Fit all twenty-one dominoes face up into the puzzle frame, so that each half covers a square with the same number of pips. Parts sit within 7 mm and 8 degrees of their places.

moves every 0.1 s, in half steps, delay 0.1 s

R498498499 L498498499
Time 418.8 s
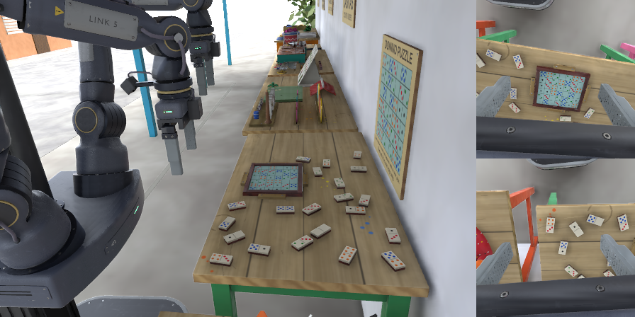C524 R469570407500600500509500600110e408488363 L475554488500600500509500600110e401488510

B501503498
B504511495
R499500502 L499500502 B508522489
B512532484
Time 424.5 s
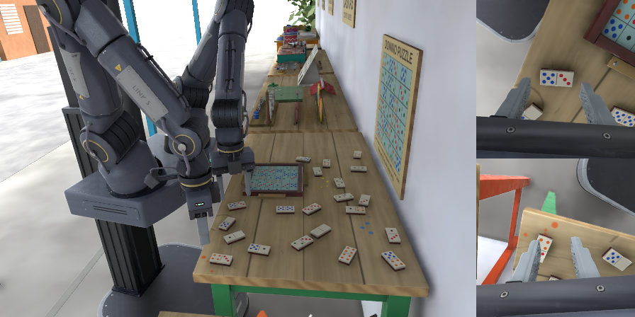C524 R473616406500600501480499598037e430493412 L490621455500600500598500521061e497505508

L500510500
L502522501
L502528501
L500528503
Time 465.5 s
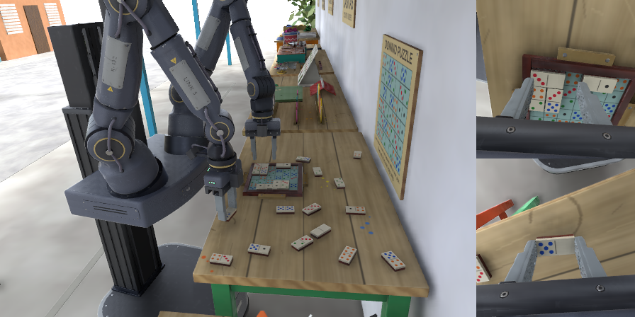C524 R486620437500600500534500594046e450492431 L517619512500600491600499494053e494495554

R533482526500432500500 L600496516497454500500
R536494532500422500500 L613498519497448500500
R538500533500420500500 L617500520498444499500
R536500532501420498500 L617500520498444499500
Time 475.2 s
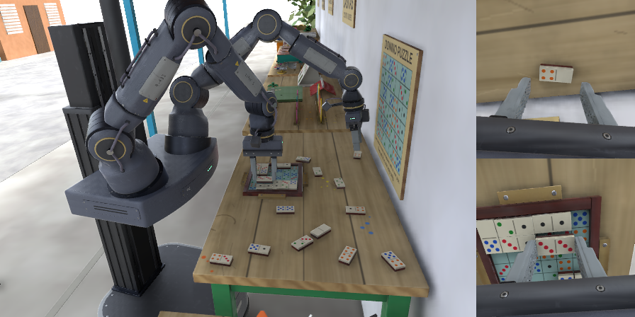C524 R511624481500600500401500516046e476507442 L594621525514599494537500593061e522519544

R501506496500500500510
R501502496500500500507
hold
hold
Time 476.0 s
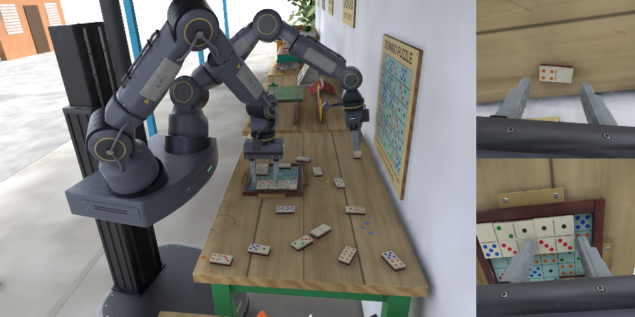C524 R511624481500600500401500516053e475507441 L594621525514599494537500593061e522519544

R510470475500490500500
R520480452501482498500
R531492430501474498500
R539498413500468500500
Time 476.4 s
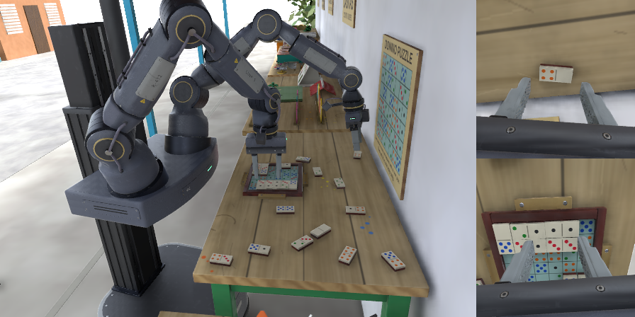C524 R514619475500600500400500509053e473506436 L594621525514599494537500593061e522519544

R542498406500464500500
R549498398500460500500
R547500397500460500500
R547500397498460499500
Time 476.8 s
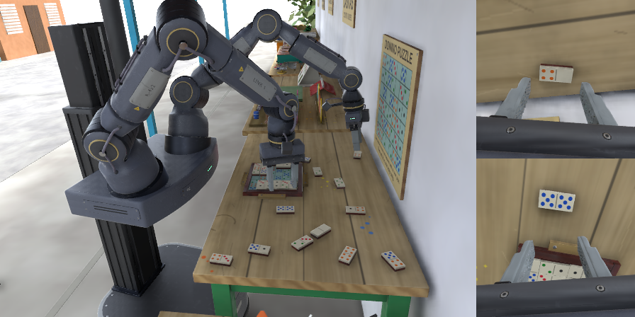C524 R525619452499600500402499479053e473512419 L594621525514599494537500593061e522519544

R546500401500462497500
R544500404500464500500
R539500413500466500500
R532504428498472499500
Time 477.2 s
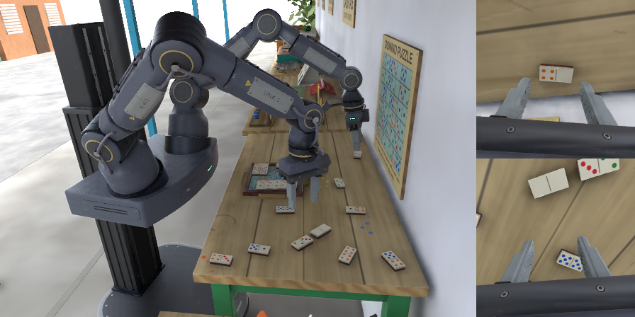C524 R534619434499600500410500456053e473517410 L594621525514599494537500593061e522519544

R525508446500478497500
R516508464500486500500
R509508479500492500500
R503504490
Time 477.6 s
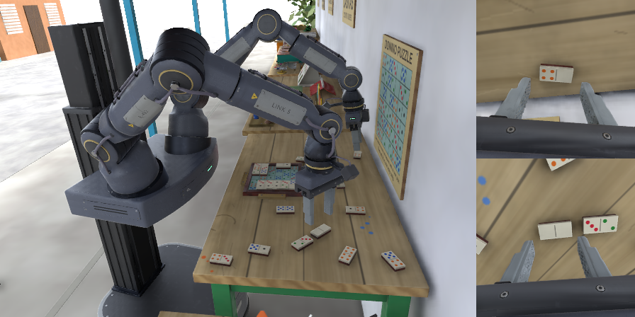C524 R540620421500600500419500442053e474523405 L594621525514599494537500593061e522519544

hold
hold
hold
hold
R499498502
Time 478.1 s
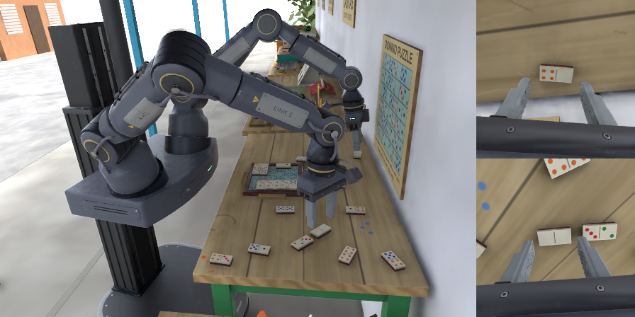C524 R541621420500600500420500441053e474523405 L594621525514599494537500593061e522519544

hold
R499498502
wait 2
R499512502500498500500
R499524502
R499528502
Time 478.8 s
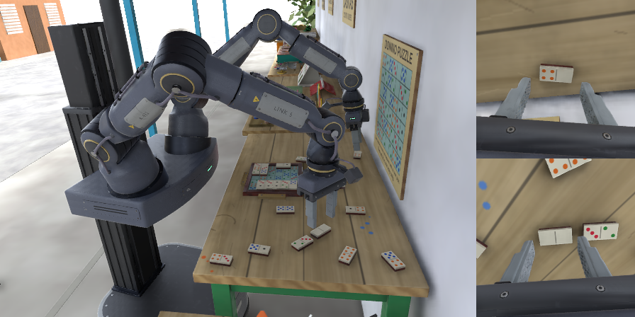C524 R541623421500600500420500440053e475525405 L594621525514599494537500593061e522519544

R498526499
R497520500
R499510502
R499504502
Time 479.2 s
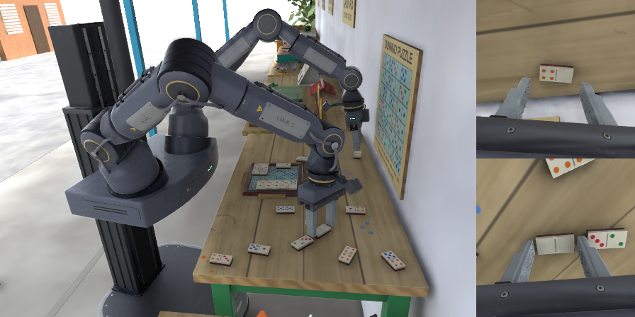C524 R541628420500600500420500440053e476527404 L594621525514599494537500593061e522519544

hold
hold
R498498499500500500460
R498498499500500500460
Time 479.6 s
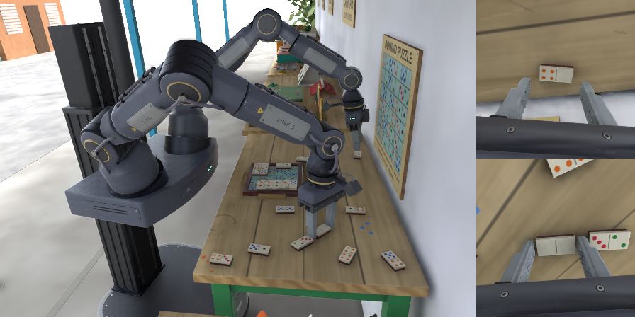C524 R541628421500600500420500440053e477527404 L594621525514599494537500593061e522519544

R497498500500500500460
R499498502500500500460
R499496502500500500490
R499486502500500500490
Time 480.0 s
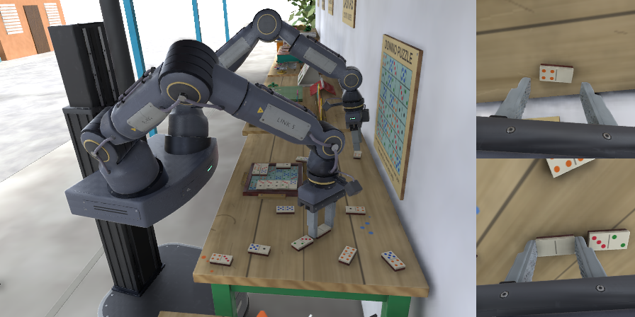C524 R541628421499600500420500440046e477527405 L594621525514599494537500593061e522519544

R499474502501500498490
R497464510501504498500
R493462525500510500500
R490464548499518502500
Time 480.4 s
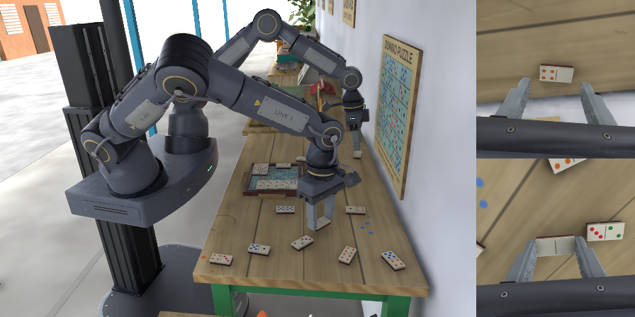C524 R540622423500600500418500443046e475523406 L594621525514599494537500593061e522519544

R486470571499526502500
R484482590500532500500
R481492603500536500500
R480498607500540500500
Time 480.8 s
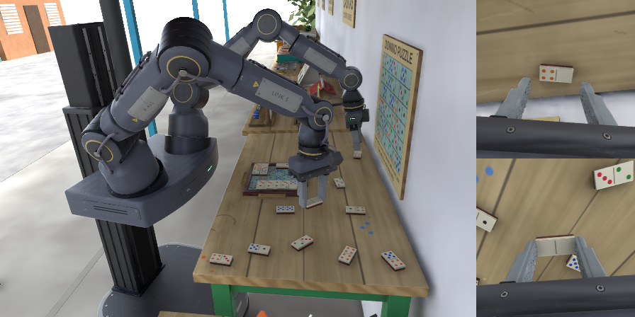C524 R538618439500600500409500460046e475518412 L594621525514599494537500593061e522519544

R482500606500540500500
R479500609500540500500
R480500605500538500500
R482504596500536500500
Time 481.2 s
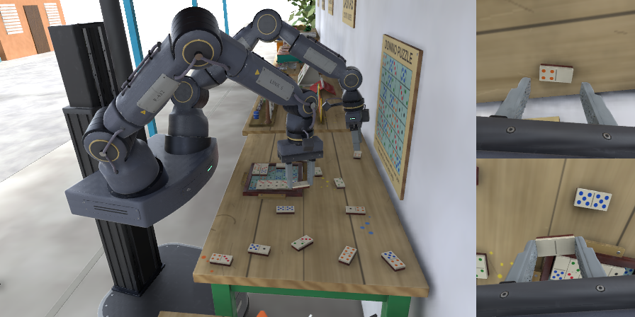C524 R533618465500600500400500491046e479514430 L594621525514599494537500593061e522519544

R483510589500534500500
R487514574501526498500
R489514555501520498500
R491510537500514500500
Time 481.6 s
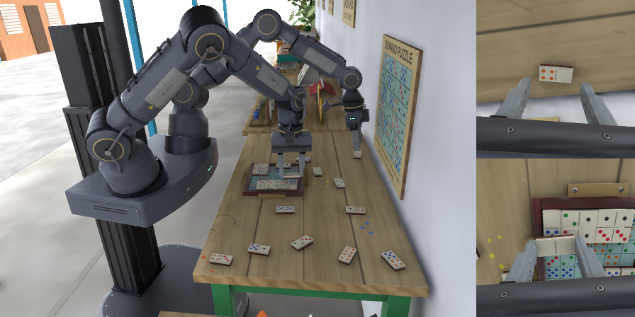C524 R531621481500600500401500512046e482514442 L594621525514599494537500593061e522519544

R494506523500510500500
R497504510
hold
hold
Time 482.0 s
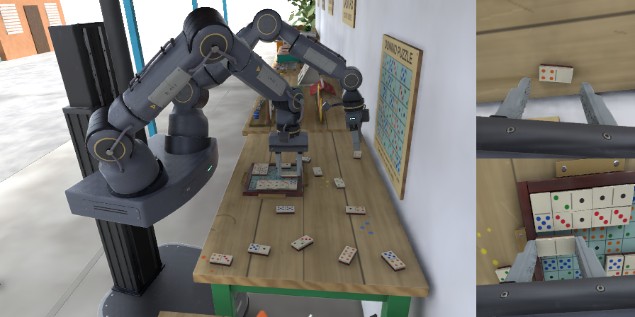C524 R530622484500600500401500516046e483515444 L594621525514599494537500593061e522519544

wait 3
R497498497
hold
hold
R498498499
hold
L498500499
R498502499 L498510499
R498506499 L498522499
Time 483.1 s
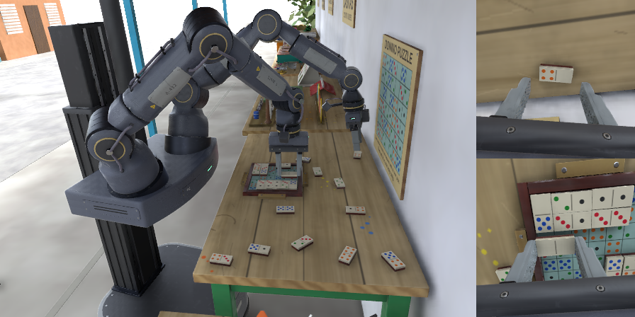C524 R530622484500600500401500516046e483515444 L594622525514599494537500593061e522520544

R498512499 L498528499
R498516499 L497526500
R500514497 L498518499
R501510496500500500510 L497512497501500498460
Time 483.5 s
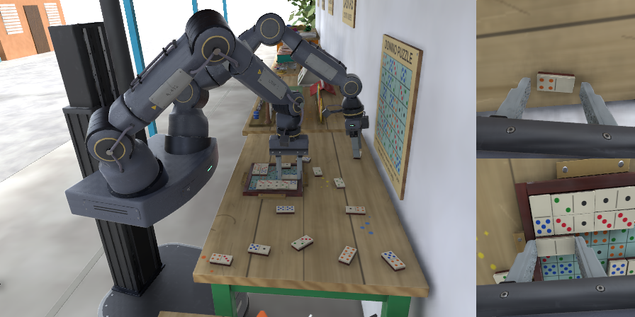C524 R530625484500600500401500516046e484517445 L594627525514599494537500593061e524523543

R500504497500500500507 L498504499501500498460
L497500500500500500460
hold
L498496499
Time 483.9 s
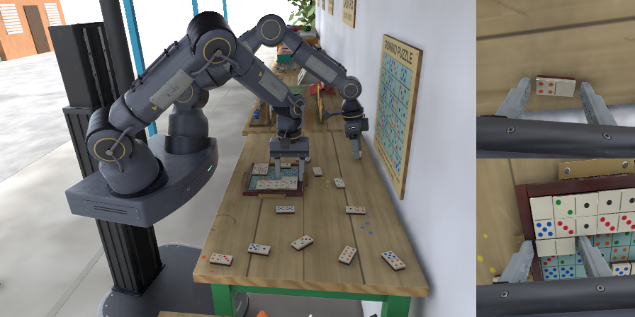C524 R530626484500600500401500516056e485517445 L594628525514599494537500593061e525523543

hold
hold
L498498499500500500460
R498496499 L498496499500500500490
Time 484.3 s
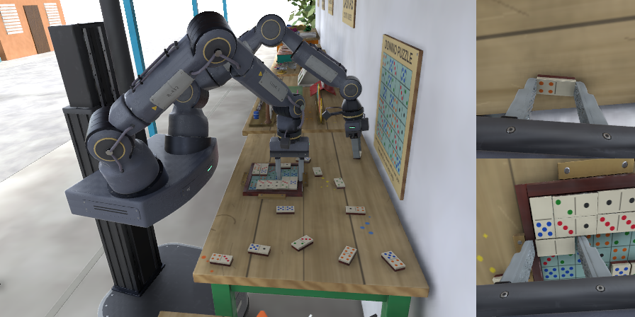C524 R530626484500600500401500516053e485517445 L594628525514599494537500593046e525523543

R498488499 L497486500500500500490
R498480496 L496472499500498500490
R503470487501504498500 L487462494500492500500
R510466472503510500508 L473460489501486498500
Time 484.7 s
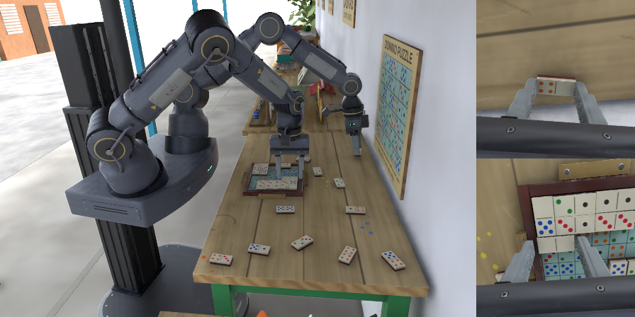C524 R531623483500600500401500517053e484516444 L594624525514599494536500593046e524522543

R521474448504518498500 L449464480501472498500
R533486424504528498500 L426468474500458500500
R541494405507536498500 L408480467500448500500
R547498391508540496500 L396492463500440500500
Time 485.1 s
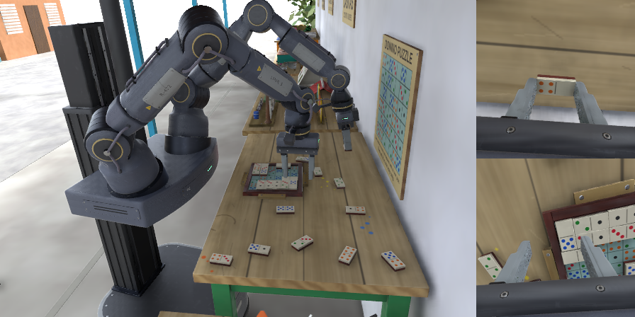C524 R538619468501600504407500536061e481515434 L579617519516599499507500600046e513508537

R550498384507542495500 L392498459502436501500
R549498385507542495500 L392498459500436503500
R547498387507542495500 L390498461499436502500
R549500385507542495500 L390498461500436500500
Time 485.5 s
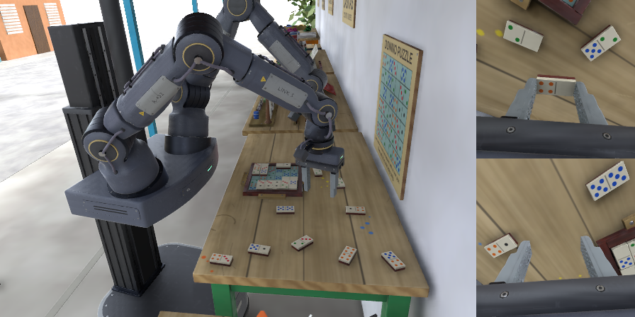C524 R549619443506599508422500563061e480518422 L556617511514599506461500592046e499500523

R550500386505542494500 L392498462500436500500
R548500390505540494500 L395500462500438500500
R548498390503540493500 L393500460500436500500
R548498390503540493500 L393500460502438501500
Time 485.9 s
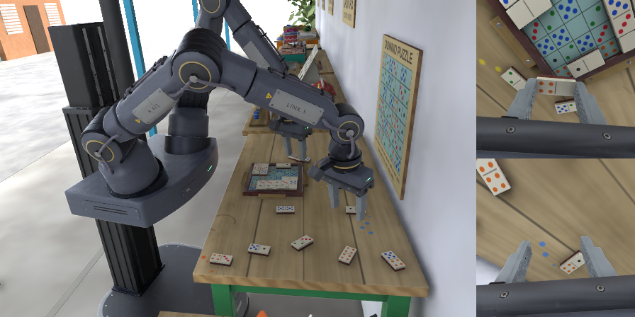C524 R558619421512599509443499582061e481524415 L536617503511599512427500568046e487496513

R546498398503538493500 L401504464499442502500
R542500406501536493500 L408512467499446502500
R535502425499530494500 L426514474500456500500
R526504442501522496500 L443514482500466500500
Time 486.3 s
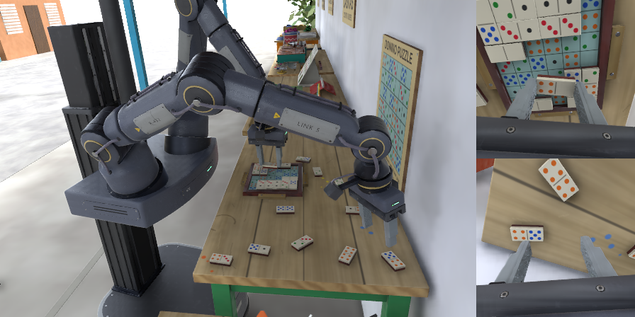C524 R568619399519598507467500595061e484533410 L515619495505599515405500532046e472496503

R517504463501514496500 L462512487499476502500
R510506478500510497500 L475508493499486502500
R505504491 L487504497500494500500
hold
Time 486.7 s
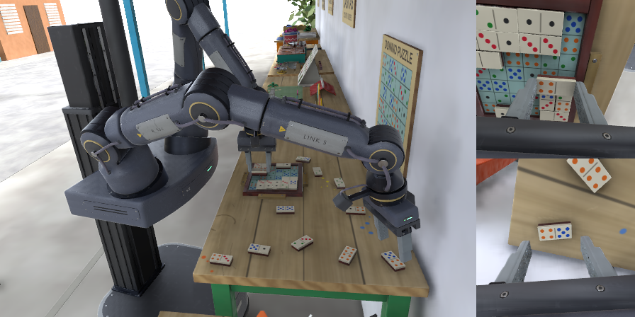C524 R572620391522597505477500597061e486540408 L508622493502599516401500517046e467497498

hold
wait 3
R499496504 L500500503
R501496506
R499498504
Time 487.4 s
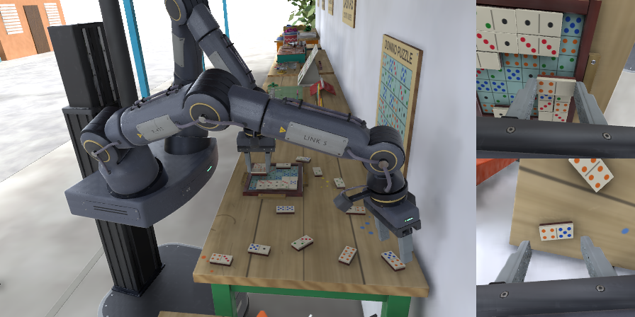C524 R572620391522597505477500597061e486541408 L508622493502599516401500516046e467498498

hold
hold
R499510502 L500502500
R497522503 L500506503
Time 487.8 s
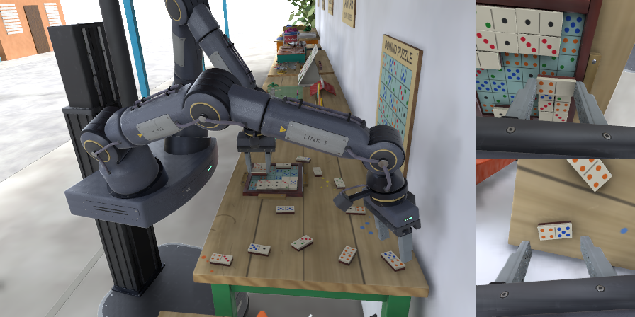C524 R572621392522597505477500597061e486541408 L508622493502599516401500516046e467498498

R496528502 L500512503
R496526502 L497516503
R499520502 L497514503
R499512502498500499460 L496510505500500500510
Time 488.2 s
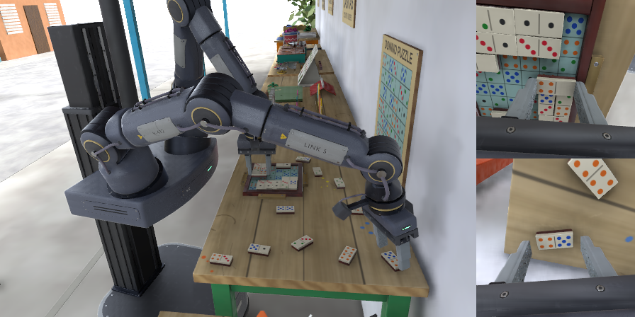C524 R571626392522597505477500597061e487543408 L508624493502599516401500516046e468499496

R497504500498500499460 L496504505500500500507
R497500500500500500460
R499498502500500500460
R499498502500500500490
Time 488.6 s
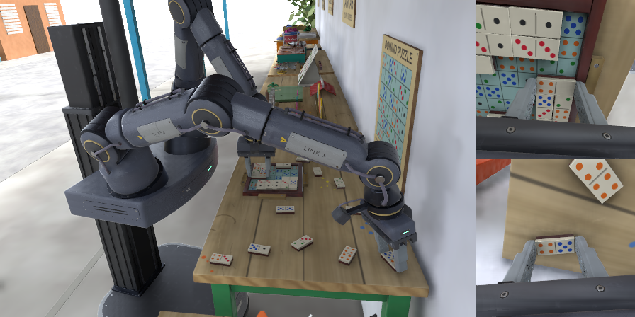C524 R571628392522597505477500597047e487544408 L507626493502599516401500516053e469500496

R499498502500500500490 L499500502
R499496502500500500490 L499498502
R499486502 L499490502
R497472503500498500500 L500480503
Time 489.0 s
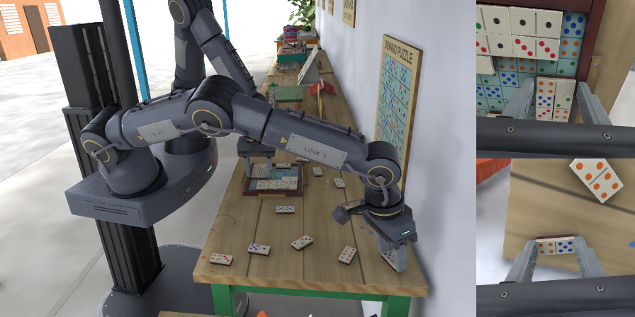C524 R571628392522597505477500597046e487544408 L507626493502599516401500516053e469500496

R491464511500492500500 L507470508497502500500
R484460523500482500500 L519464515497504500508
R469462542500464500500 L537474530496508502500
R454468558500450500500 L554488541494512501500
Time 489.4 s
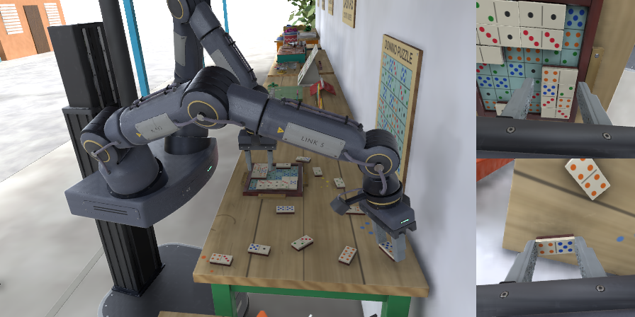C524 R569620395522597507468500595046e483536407 L510619496502599514402500519053e470495503

R441480573500436500500e461452481 L570496554492514501500
R436492582500428500500 L576498559492516501500
R433498587502422501500 L579500561490518502500
R430498587502422501500 L579500561490518502500
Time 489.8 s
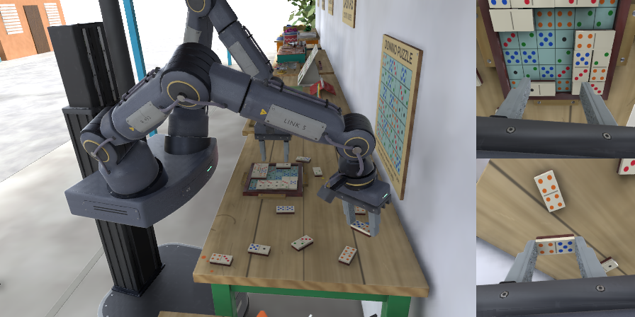C524 R556617411516597516426501568046e475526404 L526619507502600508405500530061e485495515

R431498586500424500500 L574498557493516502500
R431498586500424500500 L567498551494514501500
R431498586502424501500 L556504542494512501500
R431498586502424501500 L544510535496510502500
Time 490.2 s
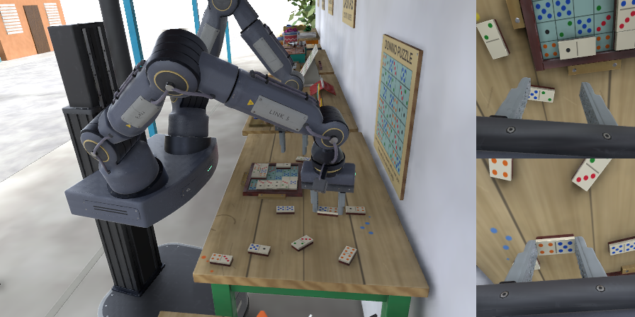C524 R544617427506597521403501524046e472522404 L540619517501600503408500540061e494496523

R431498586500422500500 L528510523496506502500
R432498584500424500500 L516506513497504500500
R431498586502424501500 L505502507
R431500586502424501500
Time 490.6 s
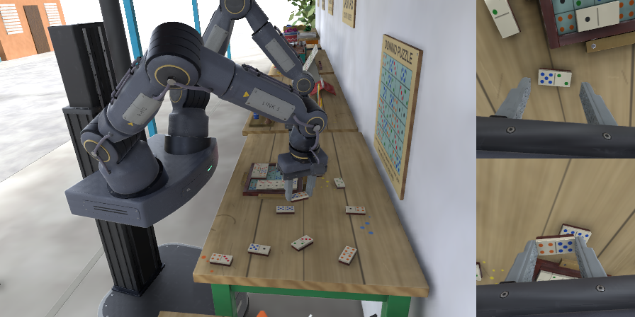C524 R527617448491597521408500460046e472519407 L547621523500600500411500545061e500499528

R430500587500424500500
R431500586500424500500
R436504579500428500500
R444510570500436500500
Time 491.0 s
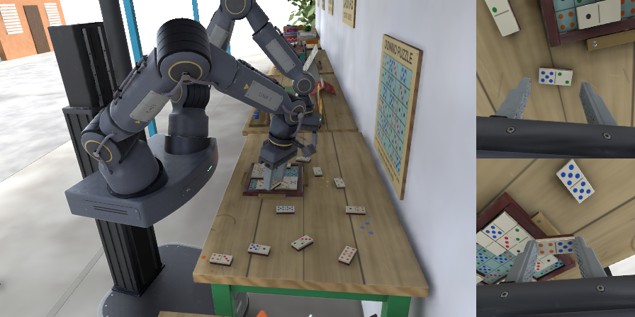C524 R513618466481597512445500416046e477519414 L547621523500600500411500545061e500499528

R452514559500448500500
R464514545502460501500
R475510531502472501500
R483508517500484500500
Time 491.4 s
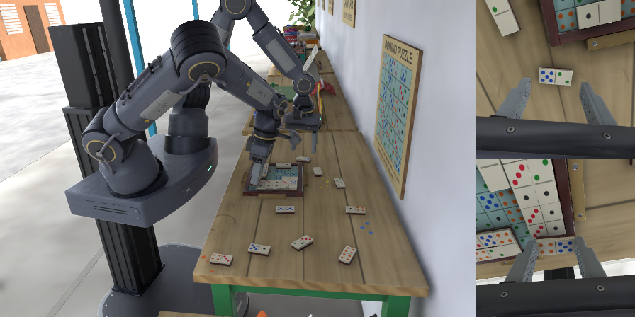C524 R504620477478597505476500403046e481521419 L547621523500600500411500545061e500499528

R491504508
hold
hold
hold
hold
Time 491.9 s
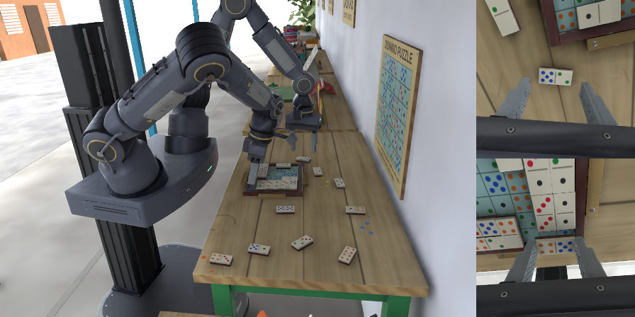C524 R502622480477597504483500401046e482521421 L547621523500600500411500545061e500499528

L498498499
R498500496
hold
R498498499
hold
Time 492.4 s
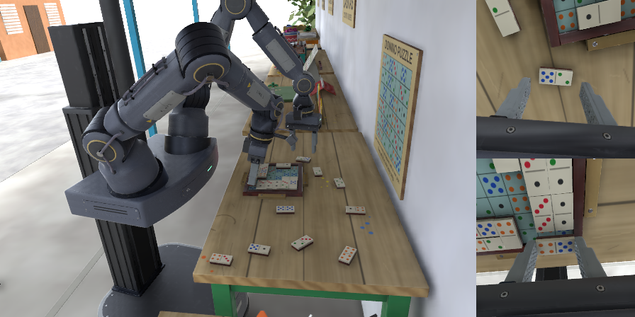C524 R502622479477597504483500401046e482521421 L547621523500600500411500545061e500499528

hold
R499502502500498500500 L498512499
R499508502 L498524499
R499514502 L497528500
R500516500501500498500 L496526499
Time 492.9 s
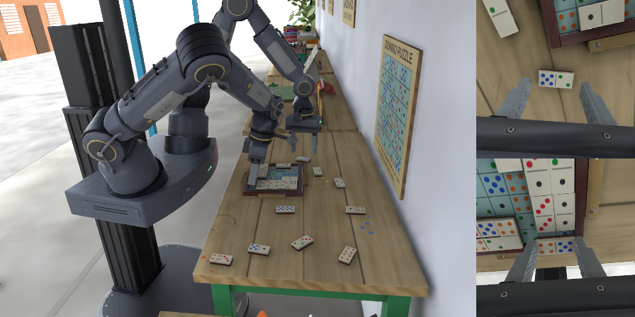C524 R502623480477597504484500401046e483522422 L547624523500600500411500545061e503502527

R498514499 L498520499
R498510496500500500510 L500512500500500500460
R497504497500500500507 L498504499500500500460
L498500499500500500460
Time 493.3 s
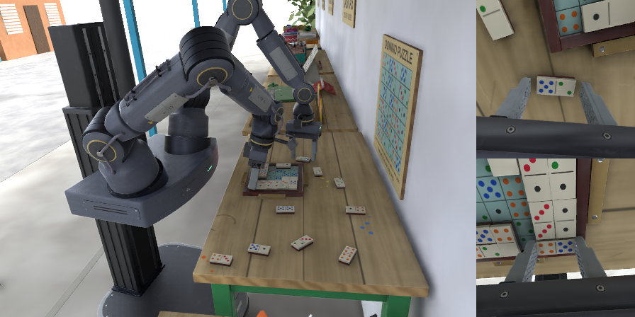C524 R502626479478597504484500401046e484523421 L547628523500600500411500545061e505504526

L497498500
hold
L497498500501500498460
L498496499501500498490
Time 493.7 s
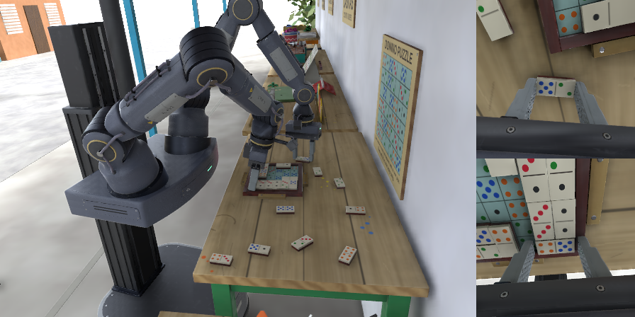C524 R502626479478597504484500401053e484523421 L547629523499600500411500545046e505504526

R498490499 L498486499500500500490
R498480499 L500472500500502500490
R496468489498508499500 L496464499500508500500
R491464472500516497508 L494462495500518500500
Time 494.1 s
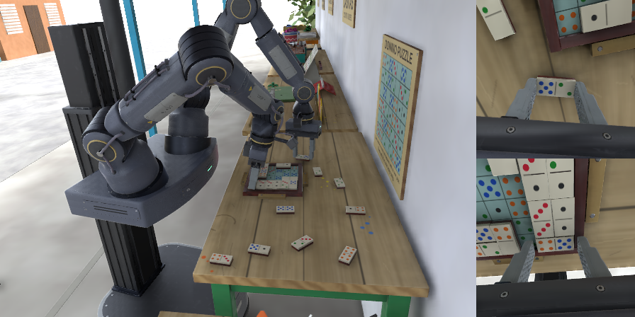C524 R502624479478597504484500401053e483522421 L547626523500600500411500545046e503502527

R485474449498532496500 L490464490500536500500
R479488424497546495500 L486468486500552500500
R474498405496560492500 L481480482500566500500
R472500395496566492500 L479492481500574500500
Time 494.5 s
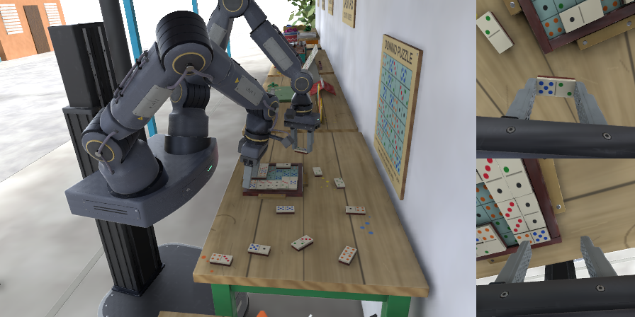C524 R499619466483598508457500410061e468512411 L545618521500600500429500570046e498497532

R469498388495570493500 L479498481500580500500
R469498388494568495500 L479500481500580500500
R469500388491568495500 L478500480500580500500
R470500391491568495500 L481498479500578500500
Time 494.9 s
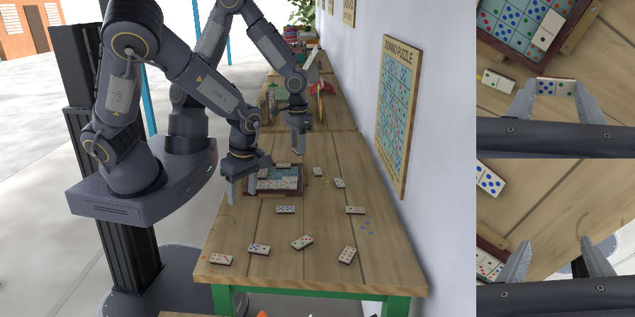C524 R493619445492599511422500438061e454506404 L541618517500600500474500597046e497497535

R470498391490568497500 L479498481500578500500
R471498389490570497500 L479498481500580500500
R473498396490564500500 L479500481500580500500
R474500407492558501500 L479500481499578502500
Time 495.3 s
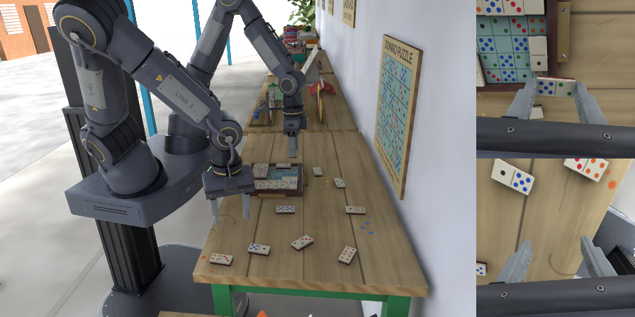C524 R486619418500600505400501492061e437500403 L537618512500600501540499592046e498496539

R479504424492548501500 L479498481499578502500
R482508439494538501500 L479498481500580500500
R489510460496524502500 L479500481500578500500
R493508474497514500500 L479500481500580500500
